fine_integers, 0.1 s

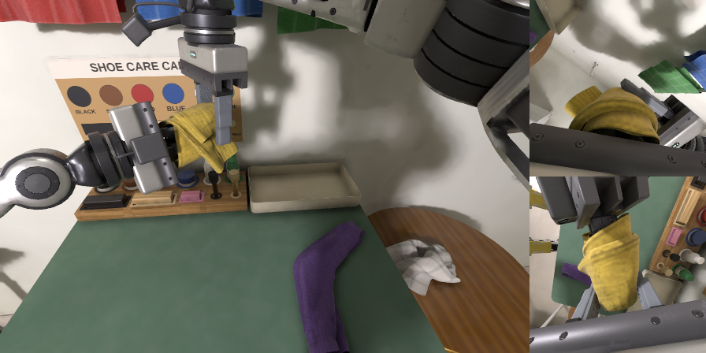R 495 13 1093, -4 6 -100, 88 47 -1, 45. L 490 20 1095, 47 -89 0, 38 20 90, 7. Base. Head -8 36. Camera 127 -12 1266, 80 -11 -59, -14 -99 0
49478,1333,109260,-15885,-26311,-498,4462,49022,1982,109458,14062,7009,341,689,0,0,0,-1408,6291

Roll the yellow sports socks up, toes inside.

49723,992,109360,-15954,-26344,-575,4394,48796,1902,109466,14078,6999,313,854,0,3,-3,-1415,6306
